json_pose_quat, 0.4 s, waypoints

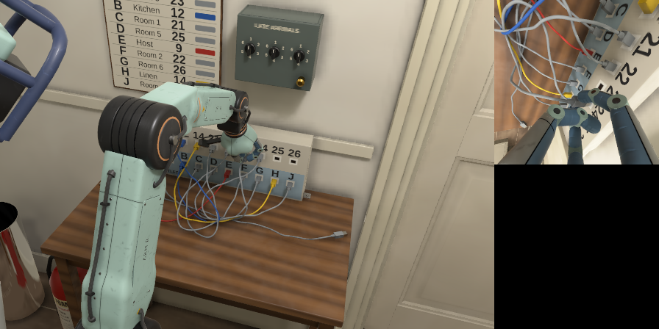R 567 -73 170, 48 -7 -88, 87 -13 48, 19, tips 0 25 111, 13 3 142, -13 4 142. Base. Camera -409 -289 843, 80 17 -57, 24 -97 6
{"arm": {"position": [0.567, -0.073, 0.170], "rotation": [0.188, 0.732, 0.634, 0.162], "gripper": 0.019, "thumb": [0.000, 0.025, 0.111], "index": [0.013, 0.003, 0.142], "middle": [-0.013, 0.004, 0.142]}, "base": [0.000, 0.000, 0.000]}

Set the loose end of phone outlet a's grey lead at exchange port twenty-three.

{"arm": {"position": [0.599, -0.058, 0.143], "rotation": [0.181, 0.707, 0.661, 0.173], "gripper": 0.004, "index": [-0.001, 0.001, 0.135], "middle": [0.001, 0.002, 0.136]}}
